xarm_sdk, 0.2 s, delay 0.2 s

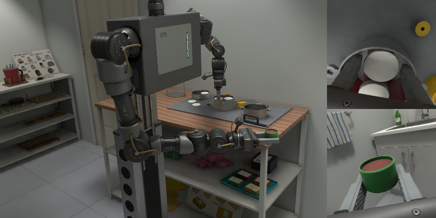R 475 137 932, 80 61 0, 61 -80 0, 45. L -73 643 877, 0 0 -100, -50 87 0, 61. Base. Camera 898 -939 1438, -64 70 -32, 76 65 -7
right.set_servo_cartesian([475.3, 137.0, 931.9, -32.4, -89.8, -110.3])
right.set_gripper_position(345)
left.set_servo_cartesian([-72.6, 642.7, 877.2, 179.9, 0.0, -150.1])
left.set_gripper_position(470)
base.move(0.0, 0.0, 0.0)

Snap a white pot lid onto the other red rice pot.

right.set_servo_cartesian([475.3, 137.1, 932.0, -29.3, -89.8, -113.5])
right.set_gripper_position(304)
left.set_servo_cartesian([-72.0, 642.6, 900.5, 179.9, 0.1, -150.1])
